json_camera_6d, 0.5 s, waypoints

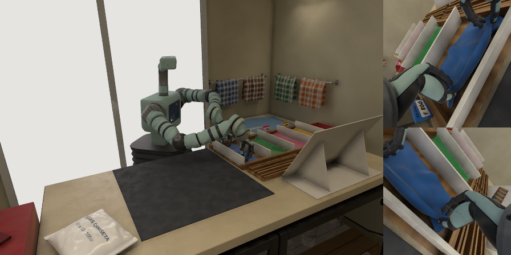R 275 149 1320, -10 97 23, 90 -1 44, 14, tips 12 26 104, 18 53 106, 3 51 105. L 196 103 1477, -14 95 28, -98 -9 -16, 14, tips 13 -26 104, 18 -53 105, 3 -51 105. Base. Camera 589, -5 -95 -31
{"right": {"position": [0.275, 0.149, 1.320], "rotation": [-0.431, -0.252, 0.867, 0.897, -0.009, 0.443], "gripper": 0.014, "thumb": [0.012, 0.026, 0.104], "index": [0.018, 0.053, 0.106], "middle": [0.003, 0.051, 0.105]}, "left": {"position": [0.196, 0.103, 1.477], "rotation": [0.128, 0.297, -0.946, -0.982, -0.092, -0.162], "gripper": 0.014, "thumb": [0.013, -0.026, 0.104], "index": [0.018, -0.053, 0.105], "middle": [0.003, -0.051, 0.105]}, "base": [0.000, 0.000, 0.000]}

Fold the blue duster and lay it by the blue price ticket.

{"right": {"position": [0.271, 0.133, 1.313], "rotation": [-0.431, -0.252, 0.867, 0.896, -0.008, 0.443], "gripper": 0.019, "thumb": [0.012, 0.023, 0.105], "index": [0.018, 0.055, 0.105], "middle": [0.003, 0.055, 0.105]}, "left": {"position": [0.193, 0.086, 1.471], "rotation": [0.128, 0.296, -0.946, -0.983, -0.089, -0.161], "gripper": 0.018, "thumb": [0.013, -0.024, 0.104], "index": [0.017, -0.055, 0.105], "middle": [0.004, -0.054, 0.106]}, "base": [0.000, 0.000, 0.000]}
